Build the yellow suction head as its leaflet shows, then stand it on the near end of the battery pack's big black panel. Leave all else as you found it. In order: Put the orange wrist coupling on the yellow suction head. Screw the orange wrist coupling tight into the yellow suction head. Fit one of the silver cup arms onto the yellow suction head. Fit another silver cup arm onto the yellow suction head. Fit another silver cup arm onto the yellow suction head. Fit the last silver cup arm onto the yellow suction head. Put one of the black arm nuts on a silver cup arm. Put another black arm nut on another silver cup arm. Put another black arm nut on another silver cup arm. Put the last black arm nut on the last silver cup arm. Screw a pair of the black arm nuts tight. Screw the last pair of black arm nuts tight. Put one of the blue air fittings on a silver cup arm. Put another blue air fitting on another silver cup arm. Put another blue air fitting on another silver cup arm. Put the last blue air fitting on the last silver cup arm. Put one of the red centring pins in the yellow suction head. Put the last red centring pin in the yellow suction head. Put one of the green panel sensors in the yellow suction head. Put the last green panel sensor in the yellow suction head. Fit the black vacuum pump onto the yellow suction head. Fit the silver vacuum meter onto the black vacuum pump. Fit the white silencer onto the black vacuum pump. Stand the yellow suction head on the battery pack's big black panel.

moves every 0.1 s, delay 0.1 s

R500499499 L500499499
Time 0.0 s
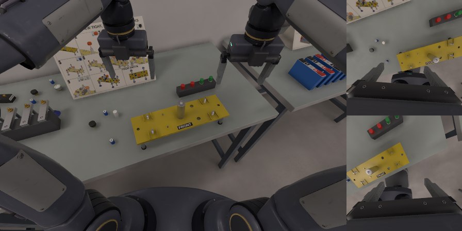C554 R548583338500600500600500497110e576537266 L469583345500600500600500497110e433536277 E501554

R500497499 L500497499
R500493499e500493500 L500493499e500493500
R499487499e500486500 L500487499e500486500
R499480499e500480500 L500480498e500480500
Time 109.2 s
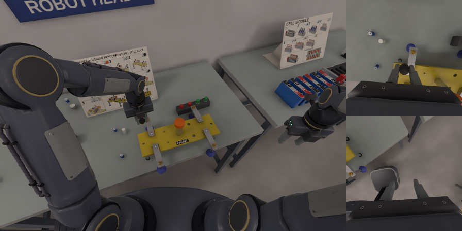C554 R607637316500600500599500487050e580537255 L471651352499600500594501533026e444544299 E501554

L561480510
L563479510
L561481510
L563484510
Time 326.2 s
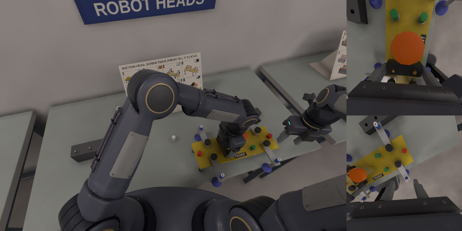C554 R606638317500600500599500486050e576536258 L555661324500600500525500403091e488564309 E501554

L499500499
L499502500
L498504500
L498504499
L499505499
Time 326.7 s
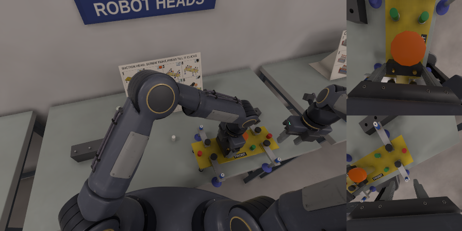C554 R606638317500600500599500486050e576536258 L555663324500600500525500403091e488565309 E501554

L499505499
L499505499
L499505499
L499505499e501506505
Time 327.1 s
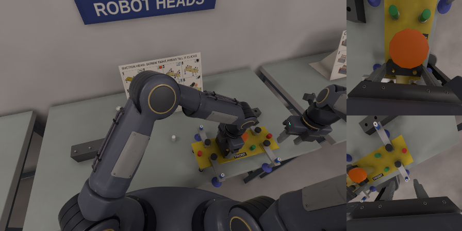C554 R607638317500600500599500486050e576536258 L555665324500600500525500403091e489566310 E501554

L499505499e500505505
L499506499
L499509499
L499510499
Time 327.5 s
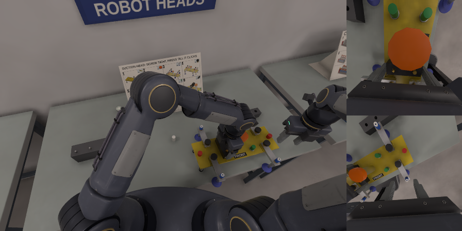C554 R607638317500600500599500486050e577536259 L555666324500600500525500403091e489567311 E501554

hold
hold
L500504499
L500500499500500500513
L500499499
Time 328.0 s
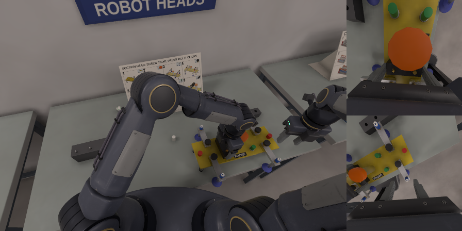C554 R607638317500600500599500486050e577536259 L555666324500600500525500403091e489567311 E501554

hold
hold
L499497498
L498486498
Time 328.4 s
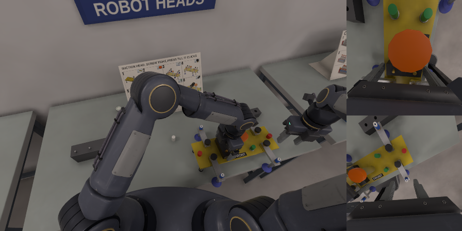C554 R607638317500600500599500486050e576536258 L555666324500600500525500403104e489567311 E501554

L496474500500499500496
L486463506500496500500
L472461513500493500492
L457470521500490500500
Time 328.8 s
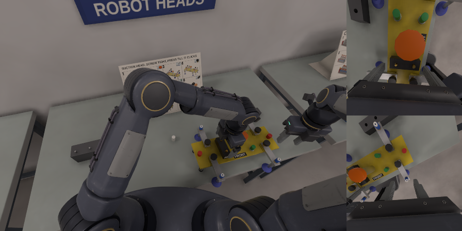C554 R606638317500600500599500486050e576536258 L553657325500600500527500404104e484562309 E501554

L447485525500488500494
L443492528500487500500
L441492529500486500494
L442492528500485500500
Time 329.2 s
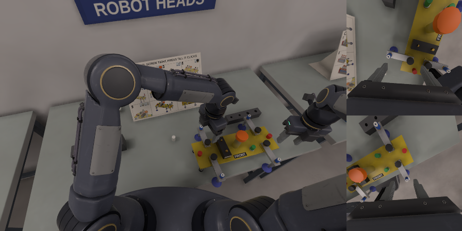C554 R607638317500600500599500486050e577536258 L530648337500600500545500411084e463553309 E501554

L441491528500484500494
L441492528500483501500
L442492527500483501493
L443492527500483500500
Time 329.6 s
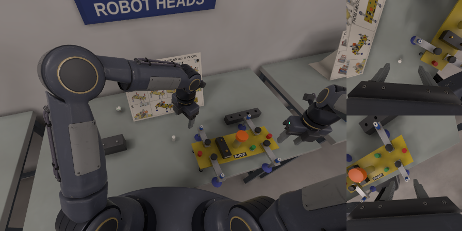C554 R607638317500600500599500486050e577536258 L505644350500600500565500424072e449549306 E501554

L441491528500482500493
L442492528500481500500
L443492528500481501493
L441492529500481501500
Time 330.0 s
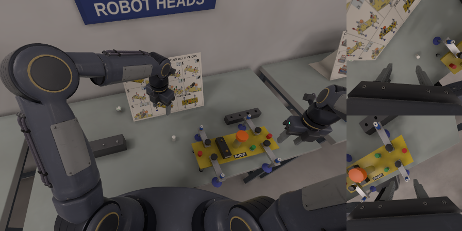C554 R607638317500600500599500486050e577536258 L481641362501600500583499444058e438549305 E501554

L442492528500481500497
L443492527500481500500
L442492528501481501500
L442492528501482500500
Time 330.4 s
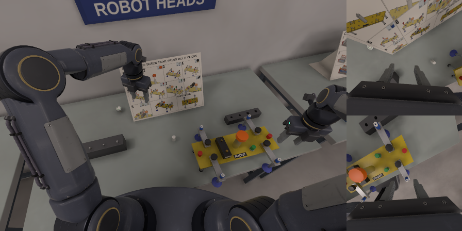C554 R607638317500600500599500486050e577536258 L457638375500600500595500469054e432551306 E501554

L443492528500483500500
L443493528500483500500
L445497527500484501500
L453515522501485501500e487526520
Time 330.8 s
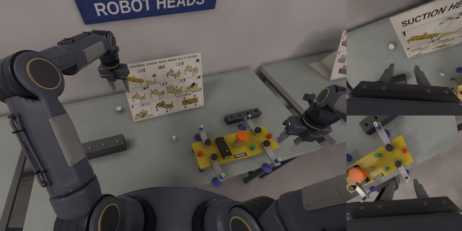C554 R607638317500600500599500486050e577536258 L436635386501600500600499491054e428556310 E501554

L467537516501485500500
L483553508501486500500
L494560502500488500500
L500557499500490500500
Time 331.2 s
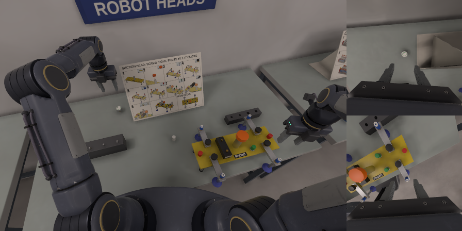C554 R607638317501600500599499486050e577536258 L421651393500600500599500515054e424569320 E501554

L500551498501492501500
L501537498501494501500
L501524499
L500512499
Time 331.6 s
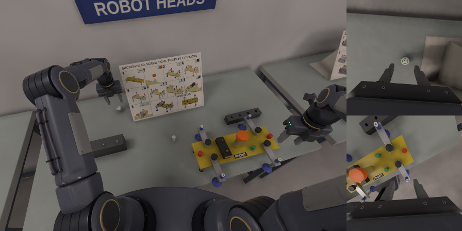C554 R607638317501600500599499486050e577536258 L421670393500600500597500526054e424575324 E501554

hold
hold
L500498499500499500500
hold
